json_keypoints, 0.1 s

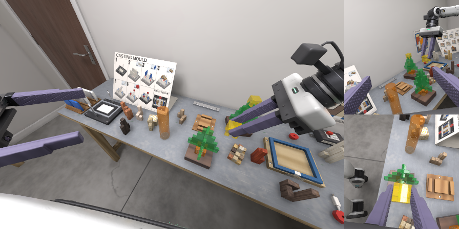R 389 -132 243, 11 49 -87, 97 -23 0, 35. L 282 247 341, 58 -80 -14, -81 -58 -5, 128. Base. Camera 149 14 515, 68 12 -72, 18 -98 0
{"right": {"points": [375.5, -190.8, 346.8, 362.2, -126.1, 242.9, 415.7, -138.6, 242.8]}, "left": {"points": [212.5, 343.4, 357.2, 221.6, 204.1, 337.5, 342.1, 289.7, 344.1]}, "base": [0.0, 0.0, 0.000]}

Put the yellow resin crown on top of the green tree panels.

{"right": {"points": [377.1, -183.5, 345.8, 368.6, -119.8, 241.9, 412.7, -130.1, 241.8]}, "left": {"points": [212.4, 343.4, 357.2, 221.5, 204.1, 337.5, 342.1, 289.7, 344.1]}, "base": [-0.2, 0.0, 0.000]}
